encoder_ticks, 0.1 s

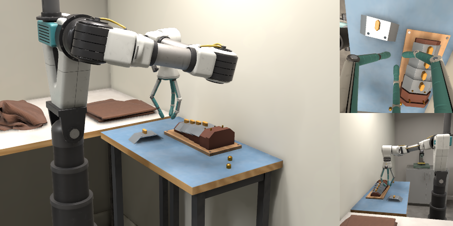R joints 77 16 -86 117 78 -96 119, 433 84 953, 0 0 -100, 94 -33 0, 33, tips 0 -23 199, 19 12 200, -20 11 200. Torso joints 411. Camera -468 -1450 1486, 49 83 -28, 86 -51 -1
2923,2234,1074,3381,2937,951,3401,33,0,-23,199,19,12,200,-20,11,200,411

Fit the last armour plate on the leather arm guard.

2891,2159,1036,3390,2896,953,3492,33,0,-23,199,20,11,200,-20,11,200,411
